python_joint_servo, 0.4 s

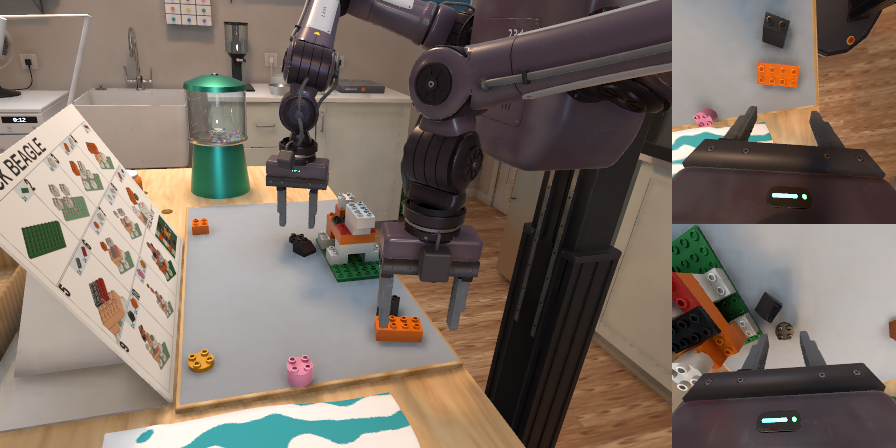R joints 110 23 -124 104 -61 12 -81, 454 -93 55, 0 0 -100, 94 -33 0, 44. L joints 122 63 -132 127 -71 3 44, 370 271 74, 0 0 -100, -97 26 0, 76. Torso joints 783. Base. Camera 614 698 410, -26 -87 -41, -96 27 5
right.servo_j([1.927, 0.396, -2.165, 1.820, -1.059, 0.210, -1.422])
right.gripper.move(0.044)
left.servo_j([2.123, 1.105, -2.305, 2.219, -1.247, 0.049, 0.772])
left.gripper.move(0.076)
torso.move(0.783)
base.move(0.000, 0.000, 0.000)

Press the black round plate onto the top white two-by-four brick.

right.servo_j([1.892, 0.385, -2.175, 1.799, -1.042, 0.185, -1.416])
left.servo_j([2.122, 1.103, -2.305, 2.217, -1.246, 0.049, 0.771])
